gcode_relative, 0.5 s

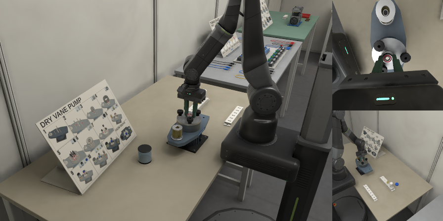R 345 49 145, 0 0 -100, 100 0 0, 26. Base. Camera -133 1116 799, 43 -76 -48, -87 -50 1

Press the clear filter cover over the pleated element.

G91 G1 X0.8 Y0.3 Z11.5 A0.0 B0.0 C0.0 S41.2
